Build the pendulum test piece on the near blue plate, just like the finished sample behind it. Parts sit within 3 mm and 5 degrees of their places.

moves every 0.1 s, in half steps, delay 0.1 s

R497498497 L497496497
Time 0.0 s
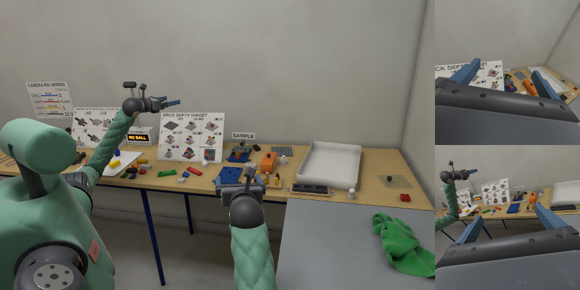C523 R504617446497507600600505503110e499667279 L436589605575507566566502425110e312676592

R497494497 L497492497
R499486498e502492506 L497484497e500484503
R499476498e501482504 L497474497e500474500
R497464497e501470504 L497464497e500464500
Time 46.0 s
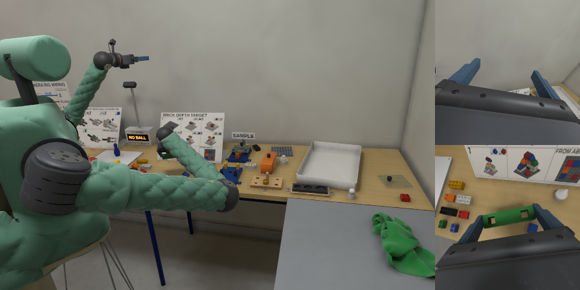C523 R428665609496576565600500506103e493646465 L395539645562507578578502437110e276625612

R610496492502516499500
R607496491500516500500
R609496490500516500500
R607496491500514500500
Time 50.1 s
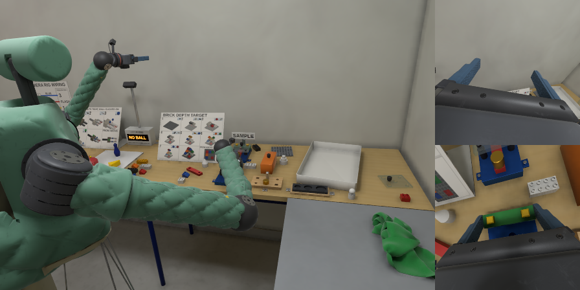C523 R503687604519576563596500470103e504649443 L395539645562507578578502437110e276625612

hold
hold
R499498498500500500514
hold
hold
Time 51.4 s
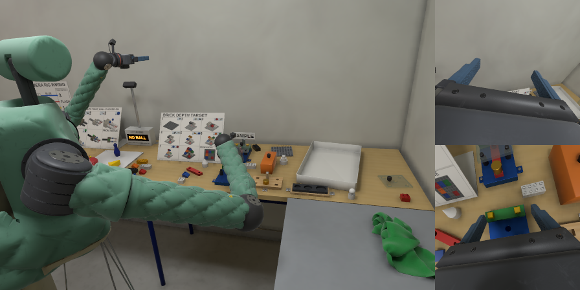C523 R508674596518575564596500473087e511644433 L395539645562507578578502437110e276625612

R577486432501486502500e532474439
R578486434501486502485
R580484433500486500500
R574486436502486499486
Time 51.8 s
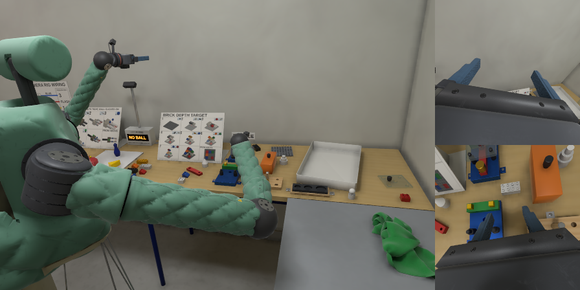C523 R524671582511575565599500483057e518638418 L395539645562507578578502437110e276626612

R575486433502488499500
R573490437501488502489
R563498449501488502500
R550512463500490500500
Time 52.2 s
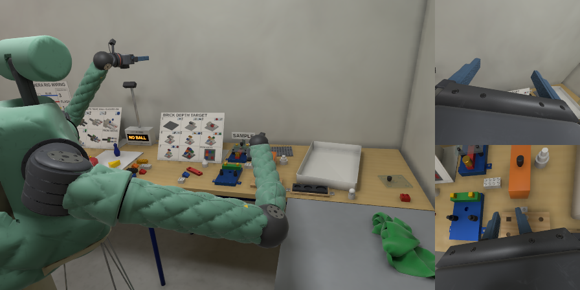C523 R540670569505574567600500492032e521635406 L395539645562507578578502437110e276626612

R530528484
R512532500
R502524504
hold
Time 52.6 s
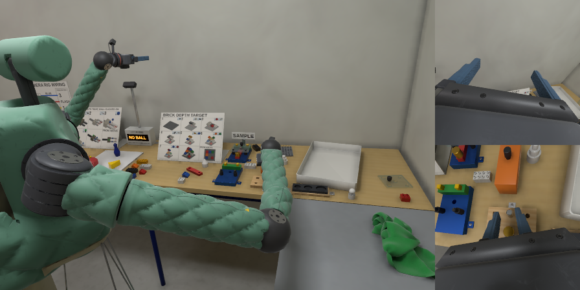C523 R546676567503575566600500496032e520637406 L395539645562507578578502437110e276626611

hold
hold
R500512504
R500530512
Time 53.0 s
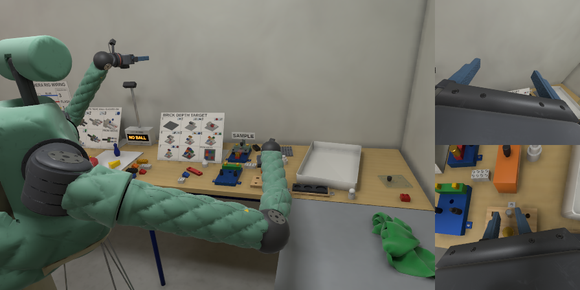C523 R546676567503575567600500495032e520638406 L395539645562507578578502437110e276626612

R498536513
R499528510
R499524507
R498520505
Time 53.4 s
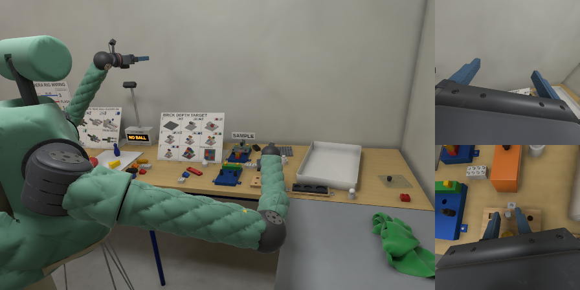C523 R546684570503575566600500495032e518641409 L395539645562507578578502437110e276626612

R499510503
hold
hold
R499496498502500499468
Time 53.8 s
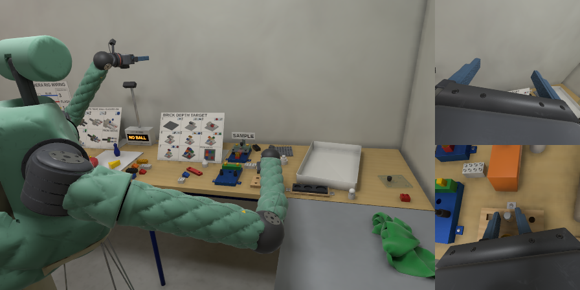C523 R546686571503575566600500495032e517641410 L395539645562507578578502437110e276626612

hold
hold
hold
hold
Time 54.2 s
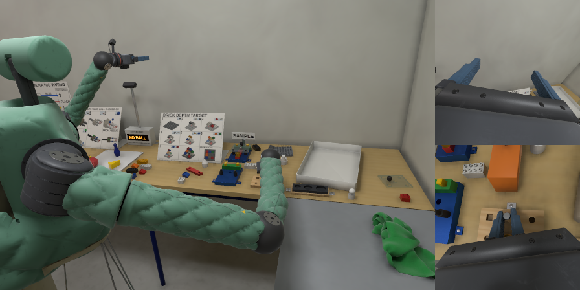C523 R546686571503574567600500496015e517642410 L395539645562507578578502437110e276626612

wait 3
R498478496
R498456496
R496432497
R486420503
R456434520
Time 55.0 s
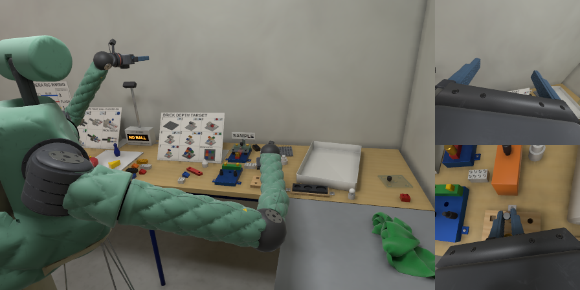C523 R546676571503574567600500495015e520637410 L395539645562507578578502437110e276626612

R425460537
R407482547
R401490548
R403496547500498500500
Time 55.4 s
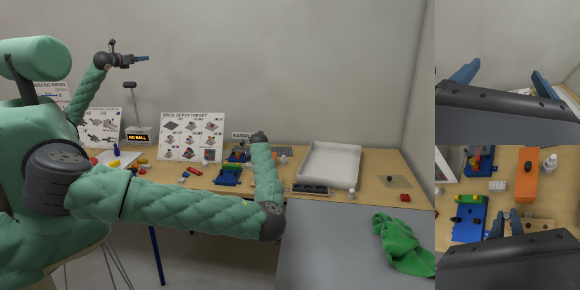C523 R530669579503574567600500495015e518637418 L395539645562507578578502437110e276626612

R401496548e482508562
R402496545
R409498541
R429516532
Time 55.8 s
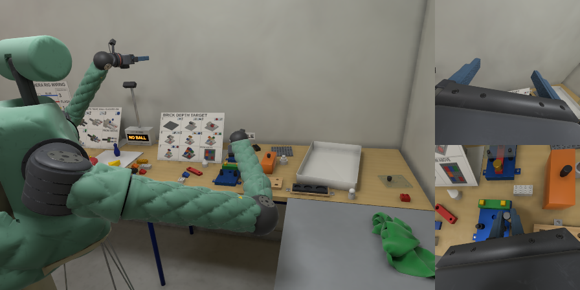C523 R509669590503574567600500496015e515639428 L395539645562507578578502437110e276626612

R453532522
R475540509501500502500
R491536500
R500524496
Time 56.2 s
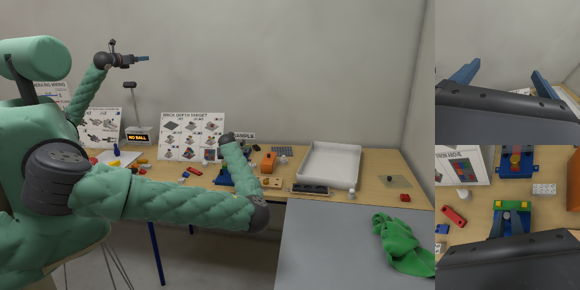C523 R500677595502574567600500496015e511644432 L395539645562507578578502437110e276625612

R500516496
R499510498
R499508498
hold
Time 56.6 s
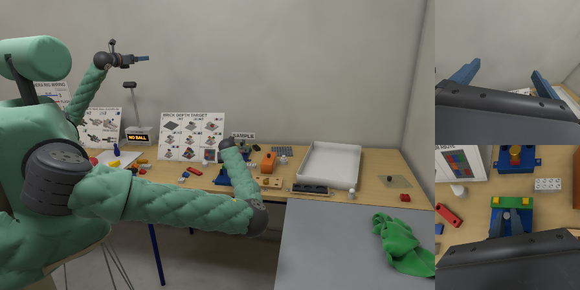C523 R500681595502574567600500496015e510646432 L395539645562507578578502437110e276626612

R501498497
hold
hold
R498496496
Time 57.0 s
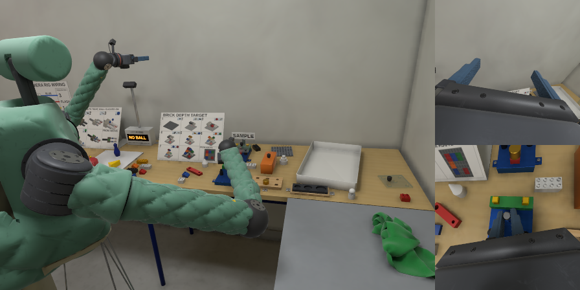C523 R500681595502574567600500496015e510646432 L395539645562507578578502437110e276626612

R498500496
R501504497499500498500
R501506497
R499506498
R498506496
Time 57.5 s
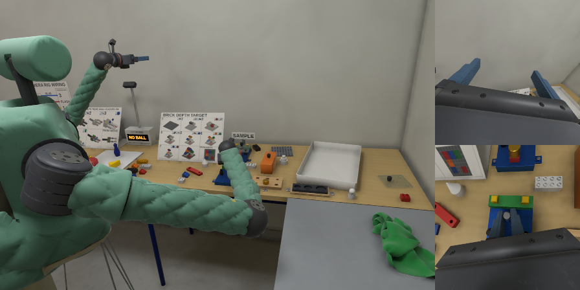C523 R500683595503575566600500496015e510646432 L395539645562507578578502437110e276626612

R498506496
R501508497
R501508497
R498506496
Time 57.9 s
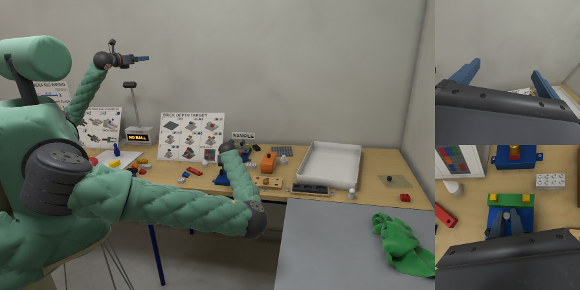C523 R500685595503575567600500496015e509647432 L395539645562507578578502437110e276626612

R498506496
hold
hold
R501498497500500500515
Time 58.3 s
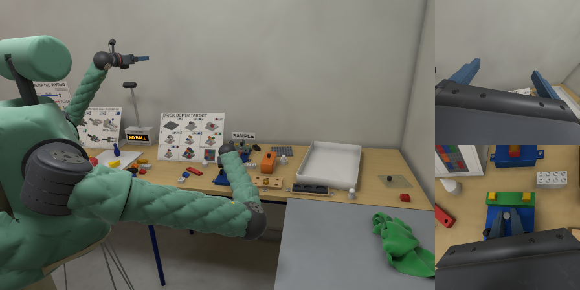C523 R500686595503574567600500496015e509648431 L395539645562507578578502437110e276626612

R501498497500500500512
hold
hold
R498492496
